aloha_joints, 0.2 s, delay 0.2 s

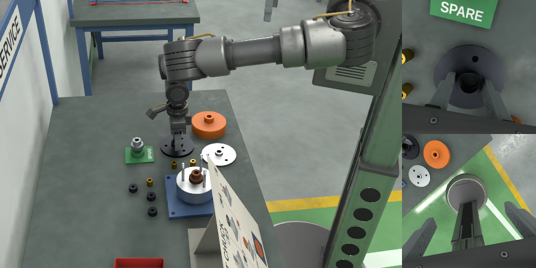R joints 116 14 -71 143 -83 35 -135, 300 -101 410, 0 0 -100, 0 -100 0, 110. L joints 79 15 -117 82 -59 -6 2, 517 155 22, 0 0 -100, 42 -91 0, 44. Torso joints 891. Base. Camera 130 1256 957, 21 -76 -61, -96 -29 3
[1.375, 0.270, -2.041, 1.424, -1.030, -0.110, 0.035, 0.40, 2.019, 0.246, -1.241, 2.493, -1.451, 0.602, -2.354, 1.00, 0.891, 0.000, 0.000, 0.000]

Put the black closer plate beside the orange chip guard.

[1.485, 0.329, -1.992, 1.590, -1.124, -0.085, 0.124, 0.36, 2.021, 0.245, -1.239, 2.493, -1.450, 0.604, -2.352, 1.00, 0.891, 0.000, 0.000, 0.000]
